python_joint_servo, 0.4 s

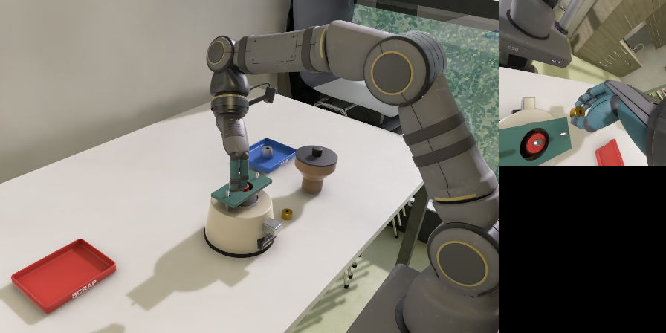R joints 6 30 5 78 23 99 -136, 443 46 905, 0 -1 -100, -69 73 -1, 15, tips 12 25 104, 20 53 105, 5 54 105. Torso joints 422. Base. Camera 27 594 1334, 50 -71 -50, -79 -61 6
arm.servo_j([0.111, 0.518, 0.094, 1.355, 0.395, 1.733, -2.371])
arm.gripper.move(0.015)
arm.move_thumb(0.012, 0.025, 0.104)
arm.move_index(0.020, 0.053, 0.105)
arm.move_middle(0.005, 0.054, 0.105)
torso.move(0.422)
base.move(0.000, 0.000, 0.000)

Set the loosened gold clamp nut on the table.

arm.servo_j([0.142, 0.096, 0.027, 1.926, 0.696, 1.192, -1.831])
arm.gripper.move(0.001)
arm.move_thumb(0.015, 0.044, 0.098)
arm.move_index(0.018, 0.044, 0.102)
arm.move_middle(0.005, 0.045, 0.101)
